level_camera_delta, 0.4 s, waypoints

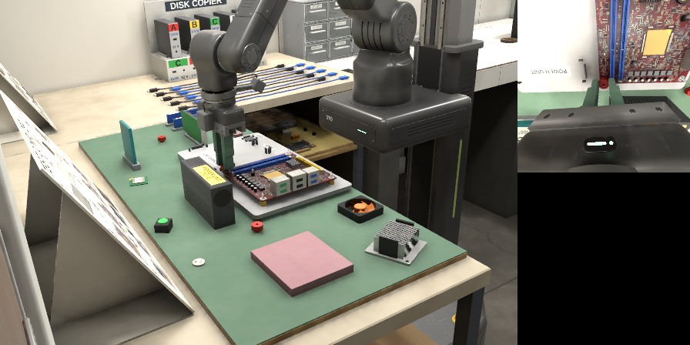R -94 420 1010, 0 100 0, 55 0 -84, 19. Base. Camera 483, -2 41 91, 100 6 0

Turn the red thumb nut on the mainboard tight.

R500500500500523500482 B500500500
